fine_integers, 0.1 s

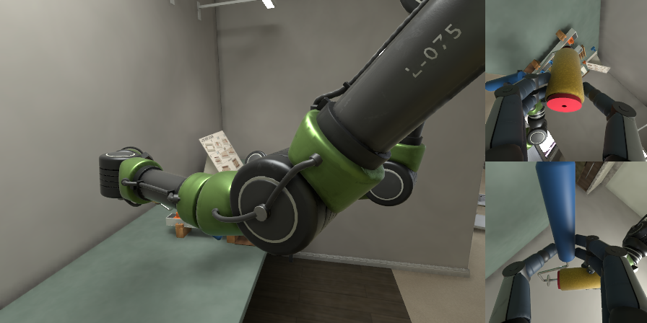R 618 -223 192, 56 79 -27, -43 55 72, 22, tips 0 -20 144, 12 18 146, -12 18 146. L 710 -190 293, 13 -80 -58, 64 -38 67, 42, tips 0 30 145, 12 -29 146, -12 -30 146. Base. Camera 274 435 507, 29 -93 -23, -96 -28 -4
61761,-22289,19247,-1159,20308,12071,2159,0,-2035,14404,1152,1831,14615,-1151,1836,14642,70963,-19005,29290,20427,8251,-2576,4222,0,2967,14476,1151,-2920,14588,-1151,-3008,14579,0,0,0

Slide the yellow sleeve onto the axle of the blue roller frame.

61758,-22268,19293,-1172,20293,12064,680,0,888,12996,1151,-957,13227,-1152,-922,13348,71065,-19037,29281,20455,8252,-2667,2722,0,-247,13307,1152,-330,13784,-1151,-16,13476,1,-22,-1
